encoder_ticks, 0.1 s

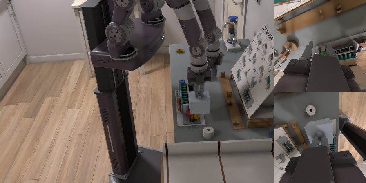R joints -1 19 43 97 0 20 71, 401 -185 179, 1 0 -100, -94 -33 -1, 13. L joints -20 21 65 68 0 25 10, 401 64 117, -1 0 -100, -18 -98 0, 48. Torso joints 887. Base. Camera 694 -1330 993, -38 74 -55, 91 39 -11
2041,2268,2534,3154,2052,2278,2854,13,1820,2292,2792,2825,2051,2335,2158,48,887,0,0,2048

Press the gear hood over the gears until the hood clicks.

2011,2237,2574,3211,2061,2215,2875,0,1820,2292,2792,2825,2051,2335,2158,48,887,0,0,2048
